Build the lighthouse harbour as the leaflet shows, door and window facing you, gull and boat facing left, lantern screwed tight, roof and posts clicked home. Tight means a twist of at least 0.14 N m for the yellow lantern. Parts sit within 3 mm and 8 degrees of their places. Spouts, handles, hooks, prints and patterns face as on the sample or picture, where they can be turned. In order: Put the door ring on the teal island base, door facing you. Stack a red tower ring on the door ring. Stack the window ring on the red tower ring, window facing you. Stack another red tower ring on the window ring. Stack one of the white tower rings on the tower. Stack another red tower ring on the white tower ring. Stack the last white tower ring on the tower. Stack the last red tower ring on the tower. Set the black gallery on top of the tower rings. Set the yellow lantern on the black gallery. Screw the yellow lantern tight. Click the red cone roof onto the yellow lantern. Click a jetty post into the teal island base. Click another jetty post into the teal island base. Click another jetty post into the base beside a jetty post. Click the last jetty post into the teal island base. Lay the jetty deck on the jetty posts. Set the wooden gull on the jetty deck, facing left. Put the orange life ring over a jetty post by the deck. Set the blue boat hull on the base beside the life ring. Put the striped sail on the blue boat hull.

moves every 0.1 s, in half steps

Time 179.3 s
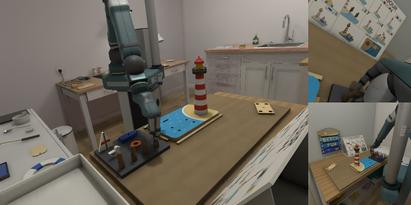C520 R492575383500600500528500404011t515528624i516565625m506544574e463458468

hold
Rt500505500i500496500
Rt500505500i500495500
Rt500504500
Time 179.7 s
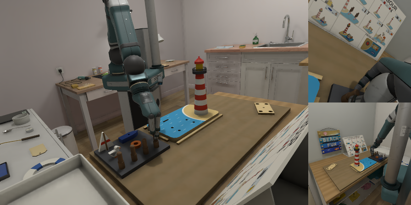C520 R492575384500600500528500404003t515534625i515560626m506544574e463458468

Rt500502499i500498499
Rt501506498i501494498m500500499
Rt501511496i502489496m500500497
R500498500t501513496i502488496
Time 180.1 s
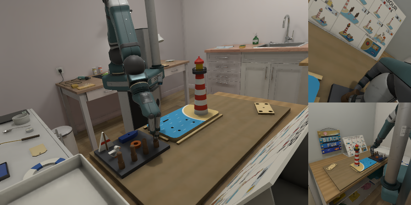C520 R492575384500600500528500404002t515535624i516559625m507544573e463458468

R501484503i502488496m500500497
R506472507m500500497
R525470522500494500500m500500497
R545474541500488500500m500500497
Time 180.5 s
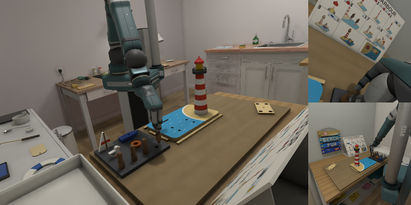C520 R495569387500600500531500405001t515535624i516559625m507544568e464455472

R562478557500484500500
R575480567500482500500m500500497
R581486573502480501500
R585494574502478501500m500500497
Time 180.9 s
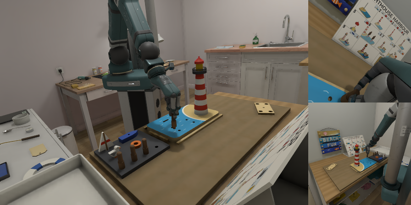C520 R511566401500600500544500410001t515535624i516559625m507544565e468450480

R585506574500478500500
R582512571501480498500
R569514560501482498500m500501498
R553512547500486500500
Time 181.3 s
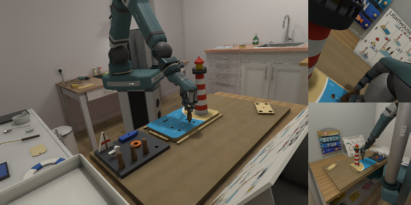C520 R525568413500600500555500417001t515535624i516559625m507544563e473450485

R531508528
R512502512
R503500503501500498500
hold
hold
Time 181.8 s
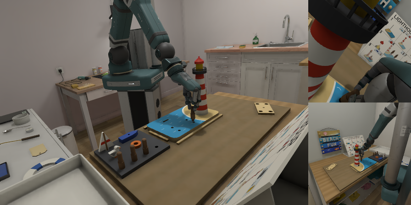C520 R529569417500600500558500418002t515535624i516559625m507545562e475450485

R503504499
R503506499
R503510499
R502512501
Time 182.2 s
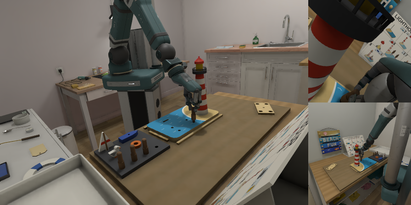C520 R529570417500600500558500419002t515535624i516559625m507545562e476451484

R500512500
R500512500
hold
hold
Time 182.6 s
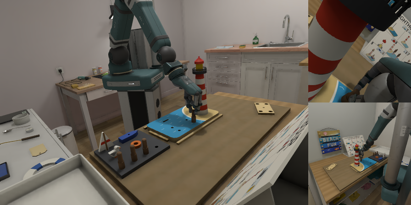C520 R529572417501600500558500419002t515535624i516559625m507545562e477452483

hold
Rt502516494i503485494m500500501
Rt503526489i505475488
R498504499t504533484i506468483
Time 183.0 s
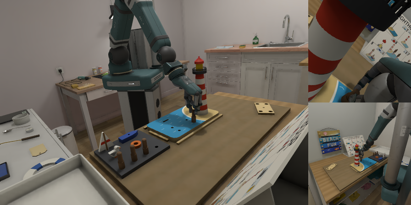C520 R529573417501600500558500419001t515536624i516558625m507545563e477452483

R498508499
R499512502
R499514502
R499506502
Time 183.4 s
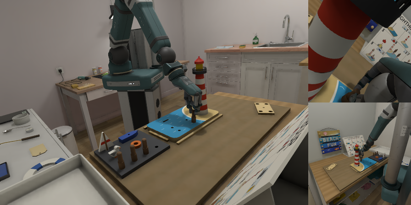C520 R529573417501600500558499419000t515537624i516558625m507545563e477452483

R500498500
R500498500
hold
hold
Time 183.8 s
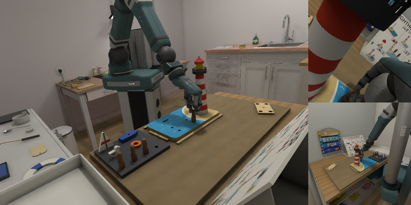C520 R529573417501600500558500419000t515537624i516558625m507545563e477452483

R500492500t504527488i505473487m500500499
R500486500t503522491i504477490
R500482500t502519493i503480492
R498482499t502517494i503482493
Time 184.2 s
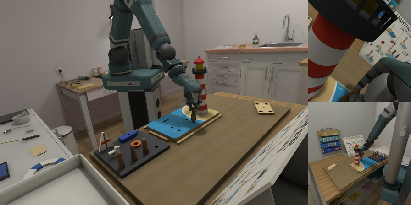C520 R529570417501600500558500419001t515536624i516559625m507545562e476451484

Rt502515495i503483494
R499496502t502515495i503485494
Rt502514495i503486495
R500500500
